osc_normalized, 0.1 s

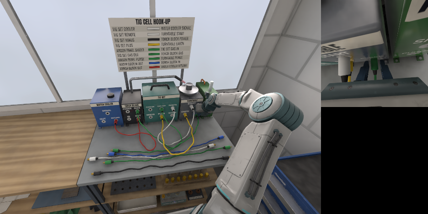R 668 -245 56, 52 16 -84, -5 -98 -21, 29. Base. Head -11 37. Camera 10 134 653, 79 -15 -60, -18 -98 0

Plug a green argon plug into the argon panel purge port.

[-0.059, 0.001, 0.085, 0.000, -0.003, 0.000, 0.50, 0.000, 0.000, 0.000, 0.000, 0.000]
